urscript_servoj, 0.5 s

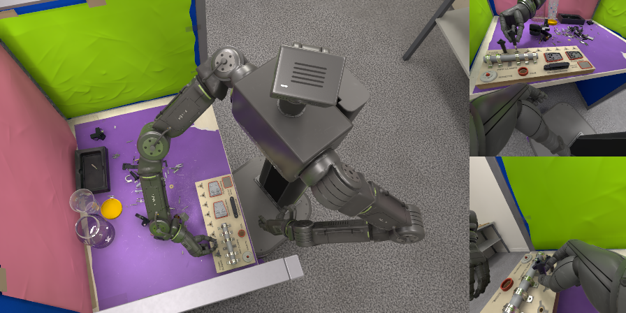R joints 64 6 -128 57 4 47 118, 359 87 63, -77 33 -55, 40 92 -1, 1, tips 13 30 104, 13 50 105, 6 37 56, -8 35 50, -18 34 45. L joints -48 41 -17 126 45 -42 19, 120 127 41, -48 -49 -73, -88 30 38, 81, tips 13 10 103, 18 -89 104, 3 -90 105, -11 -90 102, -24 -88 86. Torso joints 805. Base. Camera 457 249 1385, -25 -26 -93, -79 61 4
servoj([1.1243, 0.1087, -2.2374, 0.9924, 0.0655, 0.8164, 2.0565]) # right
rq_move(250) # right
set_thumb([0.013, 0.030, 0.104]) # right
set_index([0.013, 0.050, 0.105]) # right
set_middle([0.006, 0.037, 0.056]) # right
set_ring([-0.008, 0.035, 0.050]) # right
set_little([-0.018, 0.034, 0.045]) # right
servoj([-0.8423, 0.7221, -0.2997, 2.2049, 0.7868, -0.7388, 0.3350]) # left
rq_move(0) # left
set_thumb([0.013, 0.010, 0.103]) # left
set_index([0.018, -0.089, 0.104]) # left
set_middle([0.003, -0.090, 0.105]) # left
set_ring([-0.011, -0.090, 0.102]) # left
set_little([-0.024, -0.088, 0.086]) # left
set_torso([0.805])
set_base([0.000, 0.000, 0.0000])

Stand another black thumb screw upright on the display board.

servoj([1.1088, 0.1100, -2.2278, 0.9802, 0.0587, 0.8274, 2.0348]) # right
rq_move(254) # right
set_thumb([0.013, 0.034, 0.103]) # right
set_index([0.013, 0.046, 0.104]) # right
set_little([-0.017, 0.034, 0.045]) # right
set_base([0.000, 0.000, -0.0001])
